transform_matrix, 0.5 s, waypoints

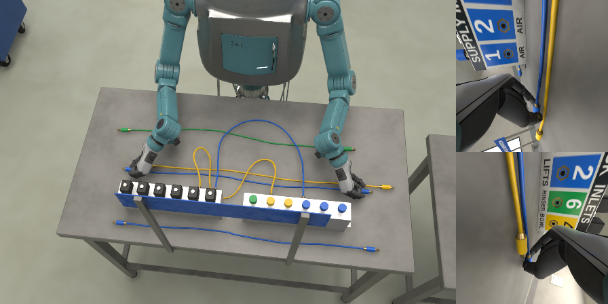R 541 -385 11, 2 -77 -64, 100 2 0, 2, tips 15 35 122, 16 61 124, 6 43 70. L 531 435 14, -1 77 -64, -100 -1 0, 11, tips 13 -28 125, 15 -64 126, 6 -43 74. Base. Camera 1147 112 1427, -45 -10 -89, -13 99 -4
right matrix: -0.012 1.000 0.017 0.541 0.642 0.021 -0.767 -0.385 -0.767 0.001 -0.642 0.011; gripper: 0.002; thumb: 0.015 0.035 0.122; index: 0.016 0.061 0.124; middle: 0.006 0.043 0.070
left matrix: 0.011 -1.000 -0.009 0.531 -0.639 -0.014 0.769 0.435 -0.769 -0.003 -0.639 0.014; gripper: 0.011; thumb: 0.013 -0.028 0.125; index: 0.015 -0.064 0.126; middle: 0.006 -0.043 0.074
base: 0.000 0.000 0.000

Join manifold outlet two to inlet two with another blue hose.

right matrix: -0.005 1.000 0.012 0.540 0.645 0.012 -0.764 -0.384 -0.765 0.004 -0.645 0.010; gripper: 0.000; thumb: 0.018 0.056 0.115; index: 0.020 0.039 0.116; middle: 0.006 0.043 0.064
left matrix: 0.006 -1.000 -0.011 0.531 -0.650 -0.012 0.760 0.436 -0.760 0.002 -0.650 0.010; gripper: 0.000; thumb: 0.015 -0.036 0.125; index: 0.016 -0.055 0.126; middle: 0.007 -0.043 0.074
base: 0.000 0.001 0.000
